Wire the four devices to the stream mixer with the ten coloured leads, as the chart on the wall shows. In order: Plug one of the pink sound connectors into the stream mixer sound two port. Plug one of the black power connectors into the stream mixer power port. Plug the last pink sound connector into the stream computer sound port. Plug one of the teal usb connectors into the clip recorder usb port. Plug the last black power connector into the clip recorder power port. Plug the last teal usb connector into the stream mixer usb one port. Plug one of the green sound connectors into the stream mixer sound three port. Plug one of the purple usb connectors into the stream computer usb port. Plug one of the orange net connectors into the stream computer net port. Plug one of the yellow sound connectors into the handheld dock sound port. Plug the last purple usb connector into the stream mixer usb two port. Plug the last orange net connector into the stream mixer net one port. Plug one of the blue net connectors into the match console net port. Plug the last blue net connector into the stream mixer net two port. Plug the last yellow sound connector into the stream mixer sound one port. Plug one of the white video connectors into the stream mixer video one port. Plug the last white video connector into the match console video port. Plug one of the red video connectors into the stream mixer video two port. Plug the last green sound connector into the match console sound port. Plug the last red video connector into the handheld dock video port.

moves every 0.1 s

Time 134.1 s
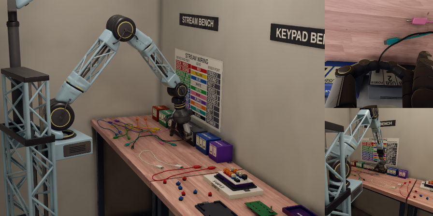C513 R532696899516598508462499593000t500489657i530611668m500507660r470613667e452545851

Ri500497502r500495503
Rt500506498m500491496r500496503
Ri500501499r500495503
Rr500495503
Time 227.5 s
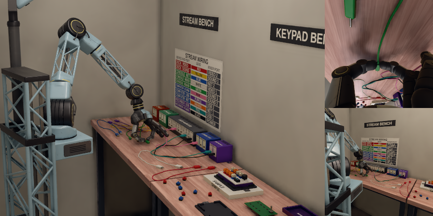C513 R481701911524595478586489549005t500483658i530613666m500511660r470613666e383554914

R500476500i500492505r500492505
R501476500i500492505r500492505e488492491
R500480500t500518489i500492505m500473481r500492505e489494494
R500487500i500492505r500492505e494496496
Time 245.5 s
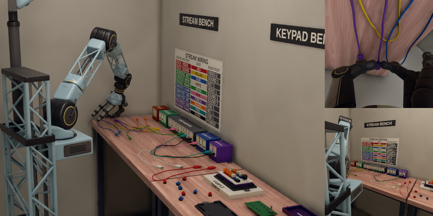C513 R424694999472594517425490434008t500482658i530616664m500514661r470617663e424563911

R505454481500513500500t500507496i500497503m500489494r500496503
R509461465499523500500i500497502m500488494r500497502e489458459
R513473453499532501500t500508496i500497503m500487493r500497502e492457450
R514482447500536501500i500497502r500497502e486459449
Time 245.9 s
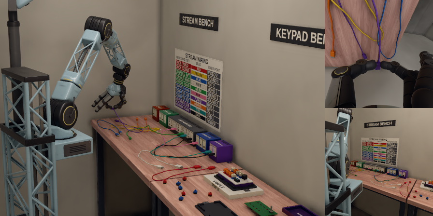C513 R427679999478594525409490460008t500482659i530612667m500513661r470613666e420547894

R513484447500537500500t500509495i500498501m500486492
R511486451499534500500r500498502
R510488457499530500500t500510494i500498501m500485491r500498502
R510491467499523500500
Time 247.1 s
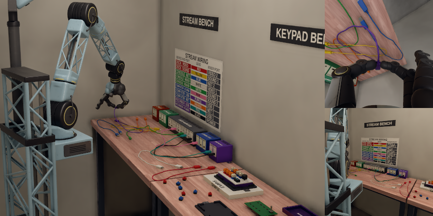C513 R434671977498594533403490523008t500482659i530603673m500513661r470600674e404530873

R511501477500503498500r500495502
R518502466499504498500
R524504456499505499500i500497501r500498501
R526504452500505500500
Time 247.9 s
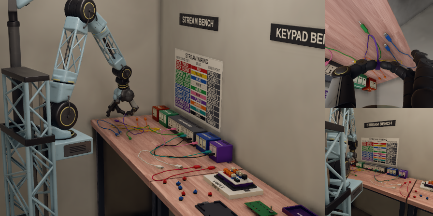C513 R452674944504594533407492535008t500482659i530595676m500513661r470595676e404524855

R527504450499505500500t500510494m500484491
R527505449499505500500m500485491
R527505449499506500500t500511493m500483490
R527504450499506499500t500509495i500499500m500486492r500499500
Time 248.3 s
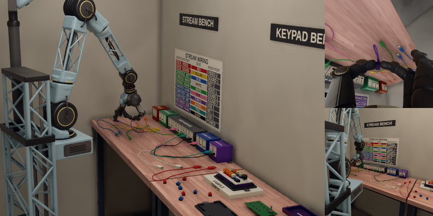C513 R462675923506594532410492542008t500482659i530595676m500513661r470595676e404522847

R527504450499506499500t500510494m500484491
R527504449499505500500t500509494m500486492
R527504449499505500500r500501500
R527504449500506500500i500501500
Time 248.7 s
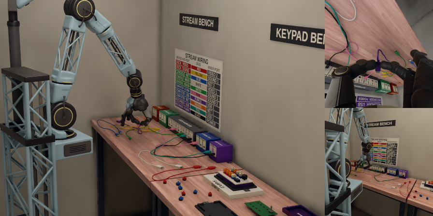C513 R473677902509595531413492549008t500482659i530594676m500513661r470594676e405522840

R526505450500506500500t500510494m500485491
R527505450499506500500t500509494m500486492
R527505450499506500500t500510494m500485491
R527504450499506499500
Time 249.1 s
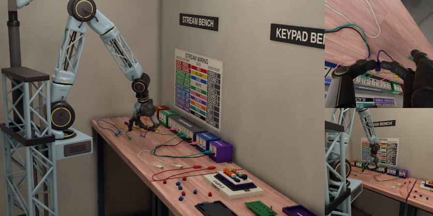C513 R484679881511594531418491556008t500482659i530595676m500513661r470595676e409522836

R529504451499507499500i500499500r500499500
R533505455499508500500e518505497
R540508464499512500500e526508502
R547510476499515500500t500509494m500486492e531511506
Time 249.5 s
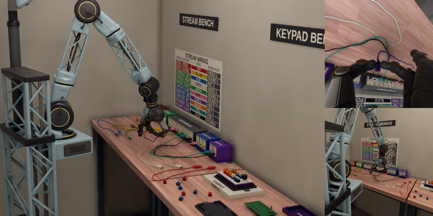C513 R498681863515594529425492566008t500482659i530594676m500513661r470594676e417524834

R551511492499518500500t500510494i500501500m500485491r500501500e535513512
R553512506500520499500t500512493m500482489e535515519
R553512516500521499500t500513491m500479487e534517525
R551513519500520499500t500515490m500477485e532519529
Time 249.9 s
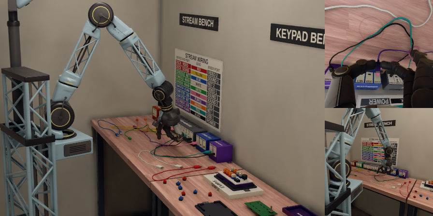C513 R519686862522595524446491583008t500482659i530595676m500513661r470595676e431530840

R546515519500515499500t500517489m500475483
R538517517500510499500t500518488m500472481
R527515512500505499500
R518511508m500473481
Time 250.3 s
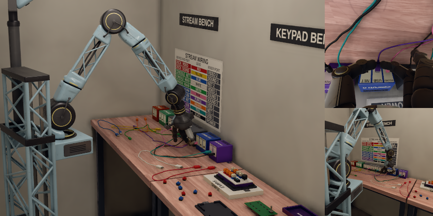C513 R535693868525595520460492591008t500482659i530595676m500513661r470595676e443538849

R509505505t500519487
R503502502500500499500t500516489i500498501m500477485r500498501
Rt500513491i500495502m500482489r500495502
Rt500510493m500487493
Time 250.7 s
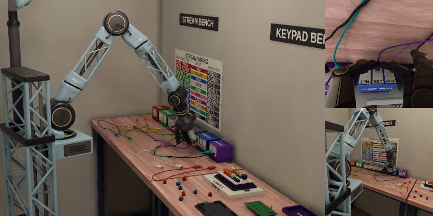C513 R538694869526595519460492591008t500482659i530593677m500513661r470593677e446540850

Ri500499500r500499500
Ri500502499r500502499
hold
hold
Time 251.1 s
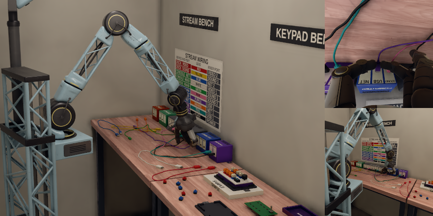C513 R538694869526595520460492591008t500482659i530592677m500513661r470592677e445540850

R500500501499500501500
hold
R501500502498500502500i500502499r500502499
R502500500498501502500
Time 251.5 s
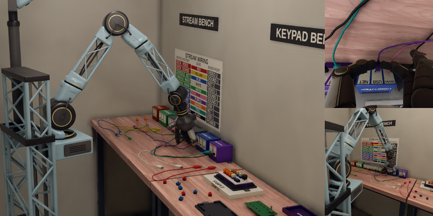C513 R538694869524595518460493591008t500482659i530593677m500513661r470593677e445540852

R502500501497501502500
R500500500497500502500
R501499501498500502500
R501500500498500502500
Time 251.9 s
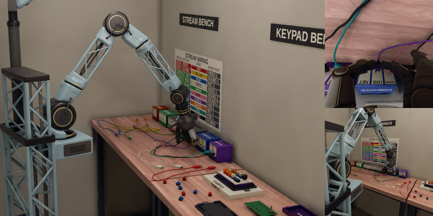C513 R538694870522597515461495592008t500482659i530594676m500513661r470594676e445541856

R501500501498500502500
R501500501498500502500
R501500501498501502500
R501500501498500502500
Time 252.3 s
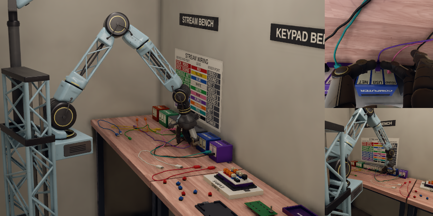C513 R539694870519597512461496592008t500482659i530594676m500513661r470594676e446542860

R501500501498500502500
R501500500498500502500
R501500501497500502500
R501500501
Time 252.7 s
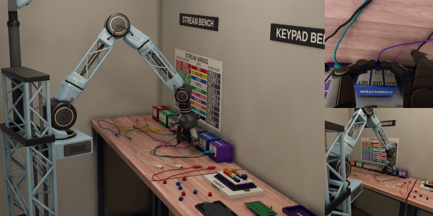C513 R539694870516598509461498592008t500482659i530594676m500513661r470594676e446544863

R501500501498501501500
R501500500498501502500
R501500502498500502500
R501501501498500502500
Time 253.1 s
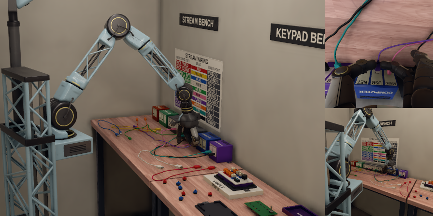C513 R539694870514599506462499592008t500482659i530594676m500513661r470594676e446545866

R502500500498500502500
R501500501497500502500
R501500501497500502500
R501500501498500502500
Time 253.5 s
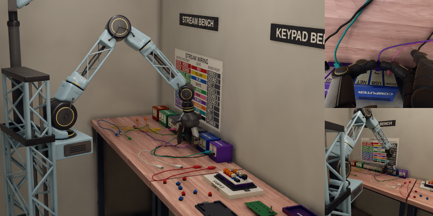C513 R540694871511599503462502592008t500482659i530594676m500513661r470594676e447547869

R501500500498500502500
R501500501498500502500
R501500501498500502500
R502500501498500502500
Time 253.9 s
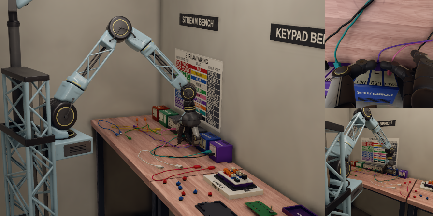C513 R540694871508600500462503592008t500482659i530594676m500513661r470594676e448548871

R501500500498500502500e501506509
R500500501498500502500
R501500501498500502500
R502500500498500502500
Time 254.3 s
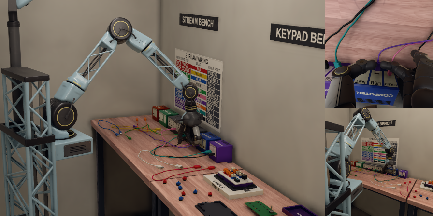C513 R541694871505600497462505592008t500482659i530594676m500513661r470594676e448550874

R502501501
R502501502
R503501501
R503501501
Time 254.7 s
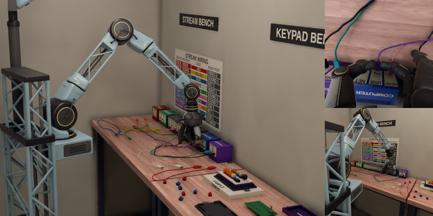C513 R542695871504600496462505592008t500482659i530594676m500513661r470594676e449552875

R503501501
R504500502t500511492m500484490
R505500502t500513491m500481488
R504500502t500515490m500479486
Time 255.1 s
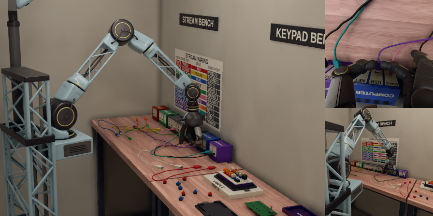C513 R543695872504600496462505592008t500482659i530594676m500513661r470594676e450552875

Rt500516489m500476484
Rt500518488m500474482
Rt500518487m500473481
hold
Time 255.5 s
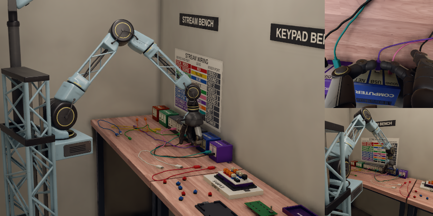C513 R543695872504600496461505592008t500482659i530594676m500513661r470594676e450552875

hold
R500500500
R496500499
R493500498
R492499497t500517488i500500501m500475483r500499500
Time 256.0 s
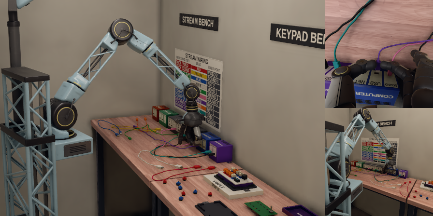C513 R541695871504600496462505592008t500482659i530594676m500513661r470594676e449552875

R493497497t500514490i500497502m500479487r500497501
R495496498t500511493i500494502m500485491r500495502
R497496499t500509494i500497501m500487493r500498501
Ri500501500m500487492r500501500
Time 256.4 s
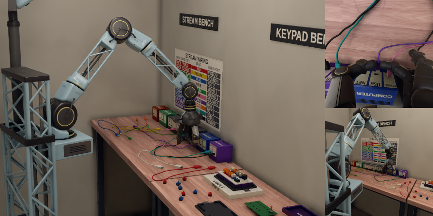C513 R539694871504600496462505592008t500482659i530590678m500513661r470591677e447550874

Ri500503499
hold
hold
R503500499500499501500i500502499r500501499
R506501499501498502500
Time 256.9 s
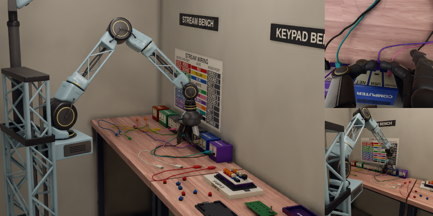C513 R540694870503600496461505592008t500482659i530593677m500513661r470593677e448550874

R508501499501498503500
R507501500501498502500
R505501501
R504501501501499501500
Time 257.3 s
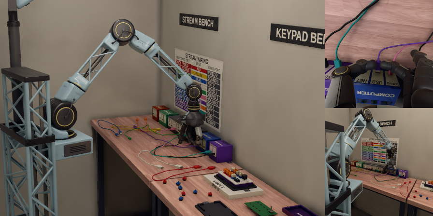C513 R542694871501600498459502591008t500482659i530594676m500513661r470594676e451552873

R503501501
R503501501500500500500
R502501501
hold
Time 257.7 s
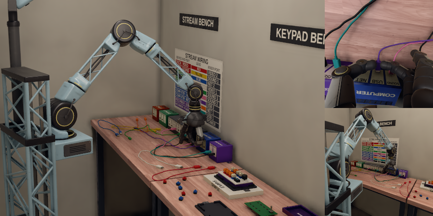C513 R543695871500600498459502591008t500482659i530594676m500513661r470594676e452553873

hold
R501500500499500500500t500511493m500484490r500501500
R501500500498500499500t500513492m500481489
R502500501498500499500t500511493i500499500m500484490r500500501
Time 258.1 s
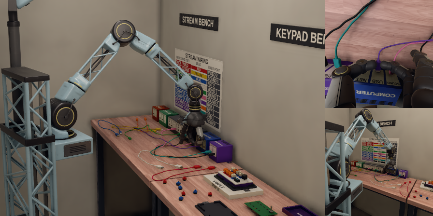C513 R543695871501600496459504591008t500482659i530594676m500513661r470595676e452553874

Rt500513492m500481489
R502500501501500500500t500514490i500501500m500478486r500499500
R502499500503500501500t500516489i500501500m500476484
R502499500504500502500t500518488m500474482
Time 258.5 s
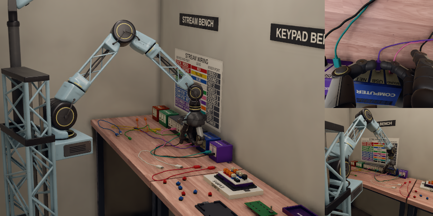C513 R543695871500600498459502591008t500482659i530595676m500513661r470594676e452553873

R502500500504500502500m500472481r500501500
R502500500
hold
R502500501499500499500
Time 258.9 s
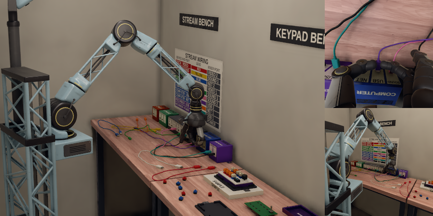C513 R544695871499600501458499591008t500482659i530595676m500513661r470595676e454553871

hold
hold
R502500501499500500500
hold
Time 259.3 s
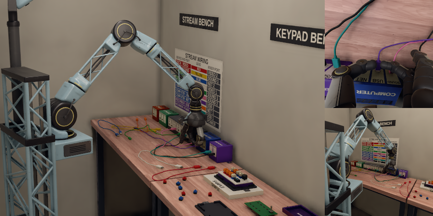C513 R544695871499600499458501591008t500482659i530595676m500513661r470595676e453553872

hold
R503500501499501499500
hold
hold
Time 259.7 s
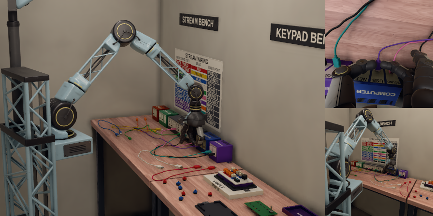C513 R544695871500600498458502591008t500483659i530595676m500513661r470594677e453553872

hold
hold
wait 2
R503500501501500501500t500515489i500499500m500477484r500499500
R503500501503500501500t500512492i500497501m500482489r500498501
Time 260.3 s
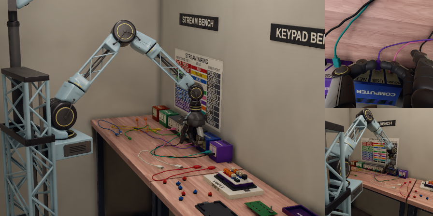C513 R544695871500600499458501591008t500482659i530594677m500513661r470594677e453553872

R504500500506501502500t500508494m500487492
R504500500508501503500t500507495i500499500m500490494e510502487
R503500499508501504500t500505496i500501500m500492495r500501499
R503500500508501504500t500504497m500493496r500502499
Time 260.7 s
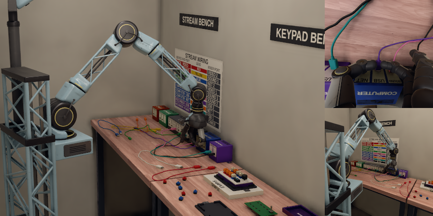C513 R544695871496600508458491590008t500483658i530592677m500514662r470591678e456554867

R503499500507501503500t500503498i500503499m500494496r500505497
R503499500506501502500i500505497m500494497r500510496
Rt500502499i500508496m500494497r500513494
Rt500501500i500506497m500496498r500506497
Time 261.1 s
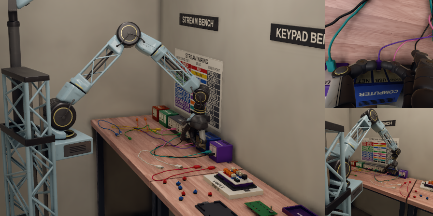C513 R545695871493599515458484589008t500483657i530598675m500515662r470590678e459554863

R499498501502501501500i500499501m500498499r500503499
R498498501t500499500i500494503m500500499r500499500
R498498500502502501500m500501500
Rt500498500m500502500
